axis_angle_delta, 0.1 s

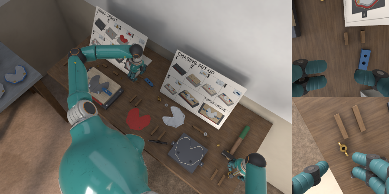R 479 -350 110, 0 0 -100, 11 99 0, 34, tips 0 -26 145, 12 25 146, -12 25 146. L 425 387 109, -1 0 -100, 99 11 -1, 34, tips 0 26 129, 12 -25 130, -12 -25 131. Base. Camera 32 -259 1266, 26 39 -88, 80 -60 -2

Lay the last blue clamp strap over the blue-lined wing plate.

right position: 0.0 0.0 -0.1; rotation: 0.53 0.84 0.12 0.1; gripper: 3.4; thumb: 0.0 0.0 0.0; index: 0.0 0.0 0.0; middle: 0.0 0.0 0.0
left position: 5.1 -1.6 0.3; rotation: -0.21 -0.44 -0.87 2.3; gripper: 3.4; thumb: 0.0 0.0 0.0; index: 0.0 0.0 0.0; middle: 0.0 0.0 0.0
